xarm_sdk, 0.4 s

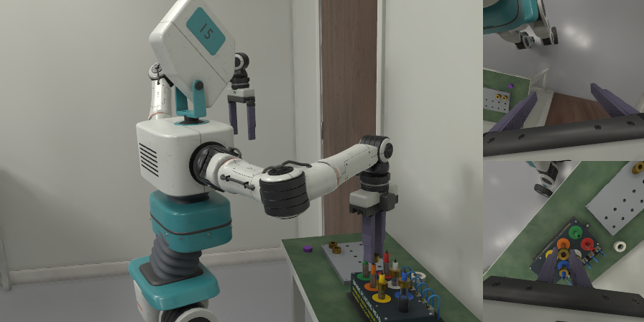R 327 -473 153, 0 1 -100, 97 24 0, 26. L 360 255 343, 0 0 -100, 0 100 0, 128. Base. Camera -417 -1294 652, 43 87 -23, 89 -45 -5
right.set_servo_cartesian([326.6, -473.1, 153.0, 179.9, -0.3, 104.1])
right.set_gripper_position(174)
left.set_servo_cartesian([359.7, 254.8, 343.3, -180.0, 0.1, -179.9])
left.set_gripper_position(850)
base.move(0.0, 0.0, 0.0)

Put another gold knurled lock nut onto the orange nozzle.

right.set_servo_cartesian([326.7, -473.2, 142.6, 179.9, -0.3, 104.1])
right.set_gripper_position(134)
base.move(-0.1, 0.0, 0.0)
